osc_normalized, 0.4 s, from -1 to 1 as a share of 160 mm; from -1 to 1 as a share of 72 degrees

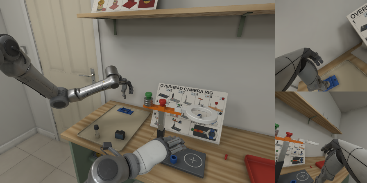R 709 78 224, 46 59 -66, 75 14 64, 104, tips 9 -10 133, 25 112 135, 6 113 135, -11 113 131. L 513 682 171, 12 6 -99, -40 -91 -11, 61, tips 12 -12 134, 26 -90 135, 7 -90 136, -11 -43 71. Base. Camera 640 -343 624, -5 92 -38, 100 5 -1

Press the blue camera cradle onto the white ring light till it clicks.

[0.000, 0.000, 0.000, 0.000, 0.000, 0.000, -1.00, 0.000, 0.000, 0.000, 0.000, 0.000, 0.000, 0.000, 0.000, 0.000, 0.000, 0.000, 0.000, -0.141, 0.212, -0.351, -0.044, 0.076, -0.014, -0.19, 0.000, 0.000, 0.000, 0.000, 0.000, 0.000, 0.000, 0.000, 0.000, 0.000, 0.000, 0.000, 0.000, 0.000, 0.000]
